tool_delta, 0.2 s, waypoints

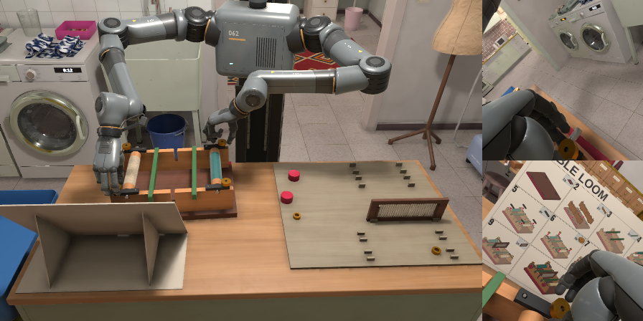R -341 709 833, 0 100 -3, -5 -3 -100, 32, tips 17 23 123, 26 70 125, 6 71 125, -13 40 63. L -57 706 1070, -3 100 1, 96 3 -29, 34, tips 17 -21 123, 26 -72 125, 6 -72 124, -13 -40 66. Base. Camera 839, 1 60 80, 100 -1 0

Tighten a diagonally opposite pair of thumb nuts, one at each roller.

R499499501499501474501t499499501i500501500m500500500r500501503 L500501503502498466500t500500500i500501500m500500500r500500501 B500500500
